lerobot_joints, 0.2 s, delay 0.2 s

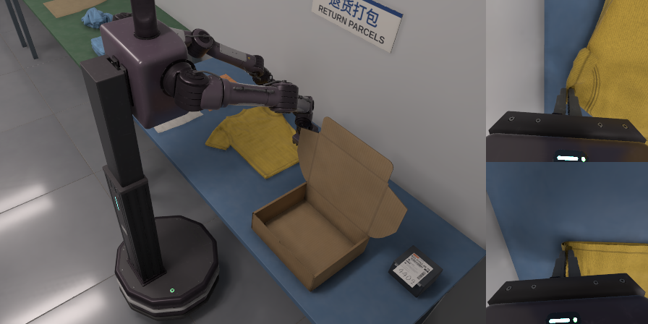R joints 78 24 -124 56 -39 1 -140, 633 -236 834, 27 0 -96, -96 -1 -27, 4. L joints 70 -4 -124 21 -36 3 42, 722 98 850, 47 -1 -88, -88 -1 -47, 4. Torso joints 850. Base. Camera -424 -1102 2042, 45 56 -70, 80 -60 4
{"right_j1.pos": 78.0, "right_j2.pos": 24.1, "right_j3.pos": -124.0, "right_j4.pos": 55.6, "right_j5.pos": -38.5, "right_j6.pos": 1.0, "right_j7.pos": -140.5, "right_grip.pos": 4, "left_j1.pos": 70.0, "left_j2.pos": -4.2, "left_j3.pos": -124.0, "left_j4.pos": 21.0, "left_j5.pos": -35.5, "left_j6.pos": 2.6, "left_j7.pos": 42.3, "left_grip.pos": 3, "t1.pos": 849.9, "forward.pos": 0.0, "left.pos": 0.0, "turn_left.pos": 0.0}

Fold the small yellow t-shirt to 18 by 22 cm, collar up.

{"right_j1.pos": 78.1, "right_j2.pos": 24.0, "right_j3.pos": -124.0, "right_j4.pos": 55.5, "right_j5.pos": -38.6, "right_j6.pos": 1.0, "right_j7.pos": -140.5, "right_grip.pos": 5, "left_j1.pos": 71.4, "left_j2.pos": -2.2, "left_j3.pos": -123.2, "left_j4.pos": 25.4, "left_j5.pos": -35.8, "left_j6.pos": 0.4, "left_j7.pos": 42.9, "left_grip.pos": 0, "t1.pos": 850.0, "forward.pos": 0.2, "left.pos": 0.0, "turn_left.pos": 0.0}
